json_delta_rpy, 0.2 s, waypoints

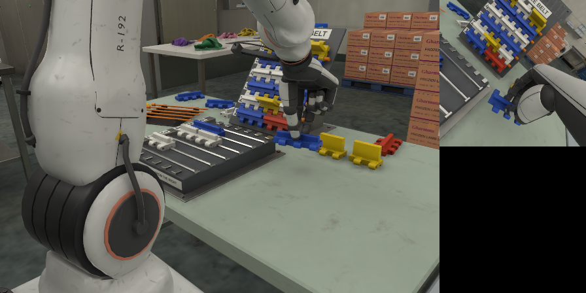R 631 134 98, 2 0 -100, 97 23 2, 6, tips 21 52 176, 33 79 178, 9 80 177, -15 61 80, -31 59 72. Base. Camera -85 -353 402, 64 68 -37, 72 -69 -3

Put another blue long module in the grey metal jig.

{"arm": {"position": {"x": -26.0, "y": 71.7, "z": 11.0}, "rotation": {"roll": 0.0, "pitch": 0.0, "yaw": -3.5}, "grip": 0.00, "thumb": {"thumb_x": 2.2, "thumb_y": 17.4, "thumb_z": -6.3}, "index": {"index_x": -1.9, "index_y": -9.3, "index_z": -3.5}, "middle": {"middle_x": -0.5, "middle_y": -7.8, "middle_z": -3.6}, "ring": {"ring_x": -0.5, "ring_y": 0.7, "ring_z": -0.4}, "little": {"little_x": 1.1, "little_y": -0.7, "little_z": 0.8}}, "base": {"forward": 0.1, "left": 0.3, "turn_left": 0.0}}
